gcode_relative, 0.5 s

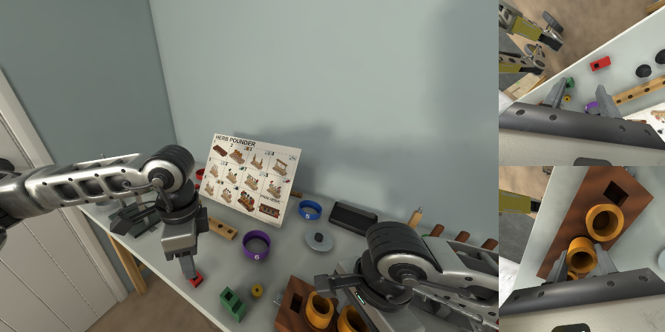R 326 -130 66, 0 0 -100, 87 49 0, 47. L 319 200 152, 0 0 -100, 87 49 0, 55. Base. Camera 129 24 476, 87 23 -44, 26 -97 0

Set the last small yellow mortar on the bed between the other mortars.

T1 G91 G1 X0.1 Y-0.3 Z-11.2 A0.0 B0.0 C0.0 S36.9
